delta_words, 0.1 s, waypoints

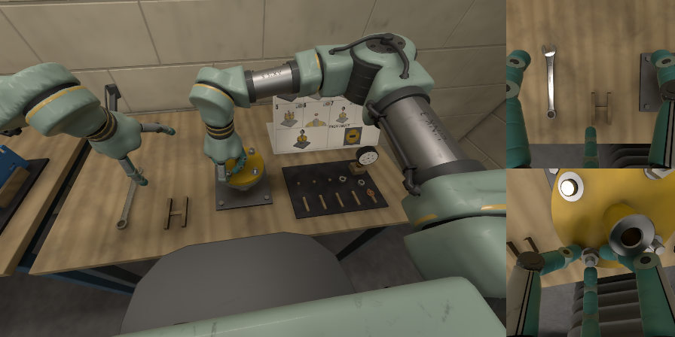R -70 439 332, 0 100 0, 82 0 -58, 26, tips 0 -21 146, 18 11 147, -18 10 147. L -276 357 341, -7 88 47, 80 -23 55, 142, tips 0 82 147, 71 -41 147, -71 -41 147. Base. Head -8 52. Camera 1387, 0 79 62, 100 0 0

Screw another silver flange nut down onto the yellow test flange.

R away 1 close 23t500507500i493496500m507496500 L right 0 tipaway 0 close 1t500500500i500500500m501500500 B500500500 E504498
